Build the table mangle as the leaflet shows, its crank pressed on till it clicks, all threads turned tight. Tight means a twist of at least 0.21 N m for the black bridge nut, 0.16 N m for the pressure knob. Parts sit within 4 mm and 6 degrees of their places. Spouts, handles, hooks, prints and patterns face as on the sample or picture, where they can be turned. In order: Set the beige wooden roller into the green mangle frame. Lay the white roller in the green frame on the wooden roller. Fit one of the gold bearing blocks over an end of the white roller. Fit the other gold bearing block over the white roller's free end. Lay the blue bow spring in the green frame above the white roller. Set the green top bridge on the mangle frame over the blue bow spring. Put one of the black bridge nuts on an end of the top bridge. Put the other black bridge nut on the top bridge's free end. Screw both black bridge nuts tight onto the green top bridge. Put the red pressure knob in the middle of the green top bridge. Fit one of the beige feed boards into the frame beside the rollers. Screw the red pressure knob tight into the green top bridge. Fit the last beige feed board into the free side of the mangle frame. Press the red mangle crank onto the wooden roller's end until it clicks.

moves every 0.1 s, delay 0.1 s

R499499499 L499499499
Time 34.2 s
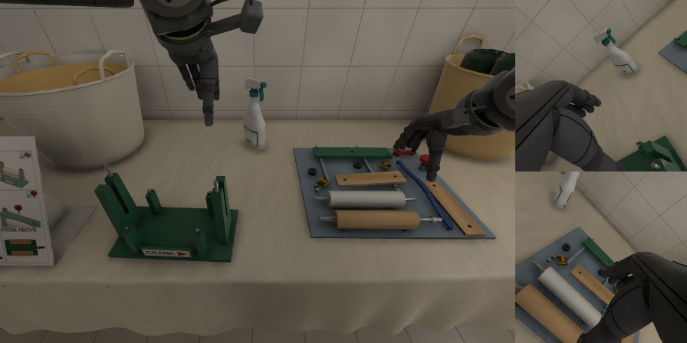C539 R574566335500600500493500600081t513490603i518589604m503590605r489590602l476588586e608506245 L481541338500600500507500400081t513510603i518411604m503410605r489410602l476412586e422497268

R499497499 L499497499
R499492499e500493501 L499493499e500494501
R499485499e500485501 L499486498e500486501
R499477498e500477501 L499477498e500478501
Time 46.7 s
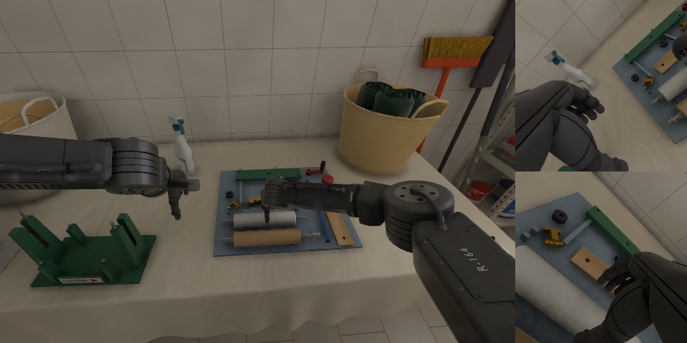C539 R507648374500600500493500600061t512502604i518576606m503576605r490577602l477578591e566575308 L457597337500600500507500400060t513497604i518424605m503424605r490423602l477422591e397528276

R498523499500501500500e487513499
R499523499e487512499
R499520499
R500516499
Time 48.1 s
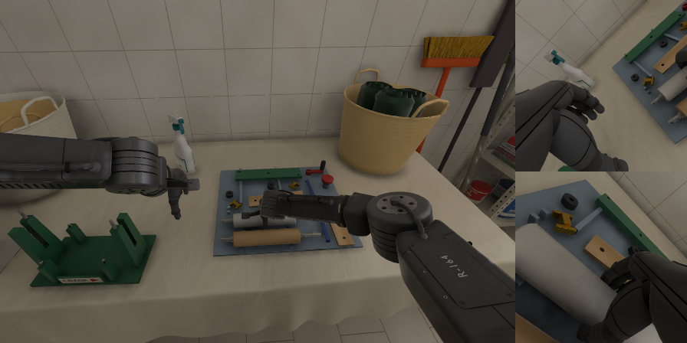C539 R506658375500600500494500600045t513510605i518568606m503567605r490567602l477565592e561581307 L457597337500600500507500400060t513497604i518424605m503424605r490423602l477422591e397528276

Rt501516498i500494499m500497499r500498499l501498500
R501499497t503534491i499487497m500493497r500496499
Rt504545483i499480494m500488496r500494499l500497500
R501494498
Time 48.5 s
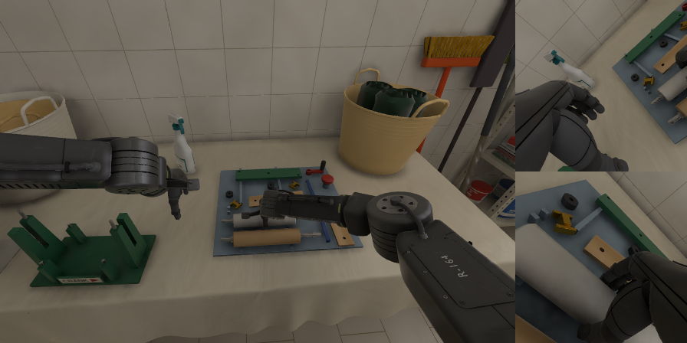C539 R507659374500600500493500600042t513511605i518565606m503566605r489566602l477565592e561581307 L457597336500600500507500400060t513497604i518424605m503424605r490423602l477422591e397528276

R501486499t504544482i500476493m501484496l500496500
R500477499i500475493
R500470499t503543482r501493499
R501461497m500485496l500496500
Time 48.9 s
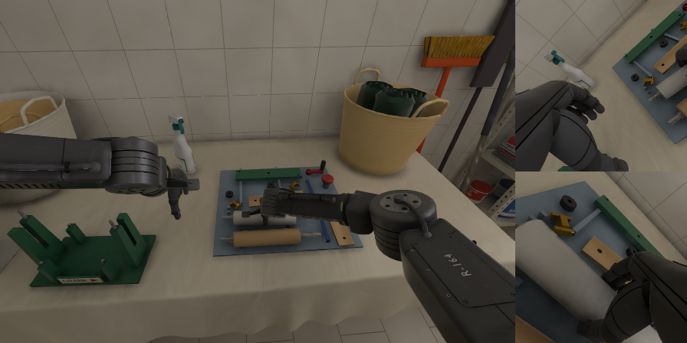C539 R507656374500600500493500600040t515513605i518565606m504565605r489565602l477564592e562579307 L457597336500600500507500400060t513497604i518424605m503424605r490423602l477422591e397528276

R505450496500499500500e517472504
R513445491500497500500e528468501
R525447483500495500500t500544482l501497500e539467497
R536453475500494500500e551470489 L507503501
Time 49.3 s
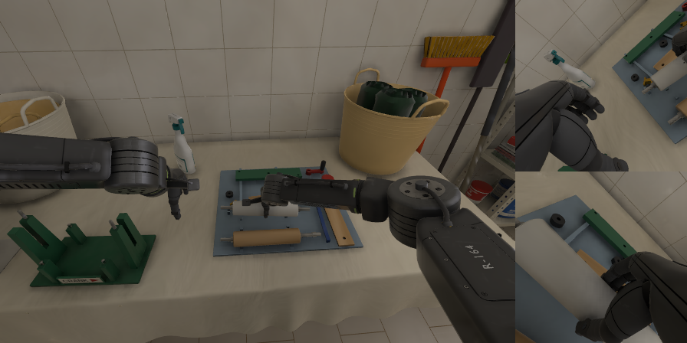C539 R509640373500600500492500600040t516512605i518565606m503565605r489565602l476562592e572569307 L457597336500600500507500400060t513497604i518424605m503424605r490423602l477422591e397528276

R544459470500493500500e557473482 L517511504
R548462468499492500500t499544482e558477476 L530520509
R550464467499491500500e557478471 L541528514
R550464467499491500500e553479467 L547533517
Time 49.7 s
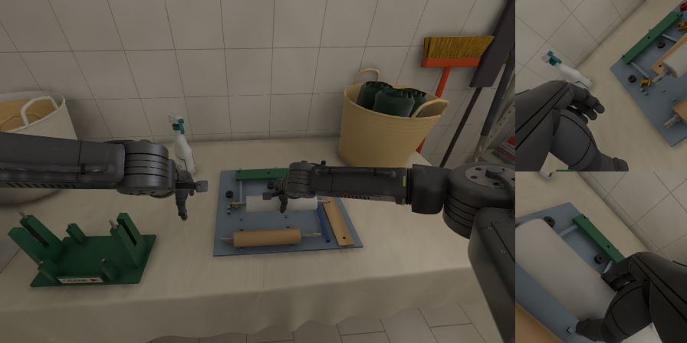C539 R521628365500600501485499599040t516512605i518565606m503565605r489565602l477562592e586562303 L461600338500600500507500400060t513497604i518424605m503424605r490423602l477422591e400529280

R549465467499491500500t498544482l501497500e551481463 L550535517
R548465467499491500500e548482459 L550535517
R548465466500491500500e545484455 L551535517
R548464466500491500500 L550536517
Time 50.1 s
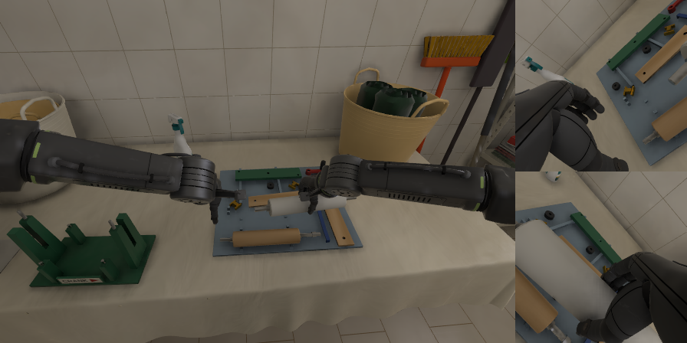C539 R536617355500600500475500597040t514512605i518565606m503565606r489565602l477563592e604556290 L477611344500600499507499400060t513497604i518424605m503424605r490423602l477422591e415534292

R548464467500492500500 L551536517e550538524
R547465467499492500500 L550537517e546544519
R546465467499492500500 L548538517
R543467469499492499500t498544482l501497500 L543542515e545549510
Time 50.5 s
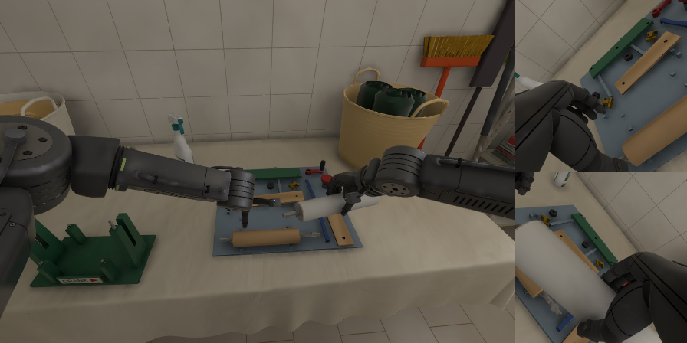C539 R552607344500600501466499594040t514512605i518565606m503565606r489565602l477563592e618552273 L493623350499600499507499400060t513497604i518424605m503424605r490423602l477422591e431546301

R537471473500493499500 L535548512e540554505
R527478480500494500500 L525549508
R515486488 L514547505
L506536502
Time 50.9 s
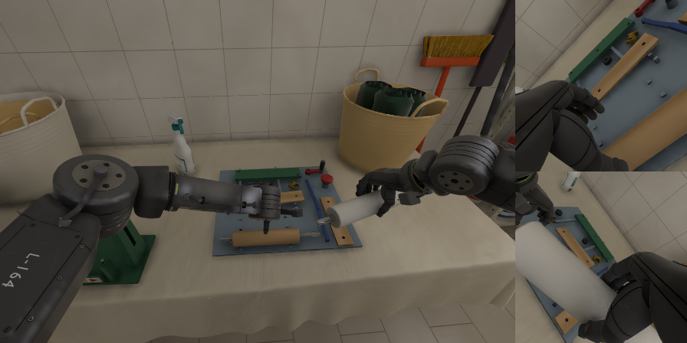C539 R565598336500600501459500591040t512512605i518565606m503565606r489565602l477564592e624554258 L506638355500600499507499400060t513497604i518424605m503424605r490423602l477422591e444561303

L501521500
hold
hold
hold
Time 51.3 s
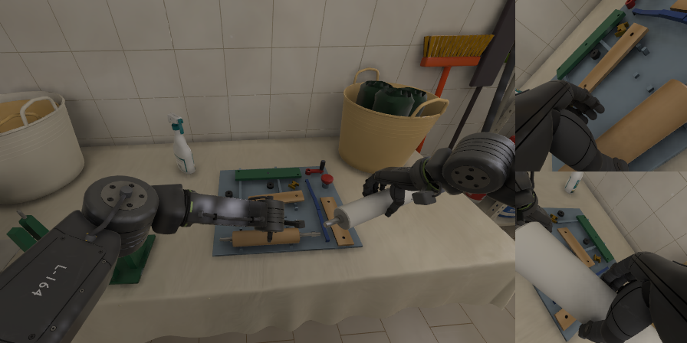C539 R567596335500600500457500590040t512512605i518565606m503565606r489565602l477564592e625554256 L508647356500600499507499400060t513497604i518424605m503424605r490423602l477422591e448569302

hold
hold
R498498499 L497499499
R497498499
L497499499
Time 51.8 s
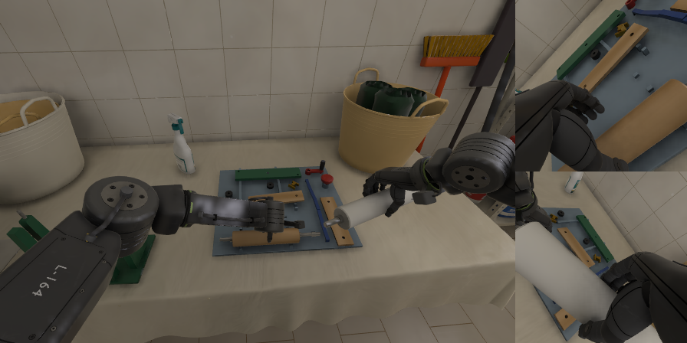C539 R567596335500600500457500590040t512512605i518565606m503565606r489565602l477564592e625554256 L508647356500600500507500400060t513497604i518424605m503424605r490423602l477422591e448569303

hold
R498497498
hold
hold
L498508499501501500500
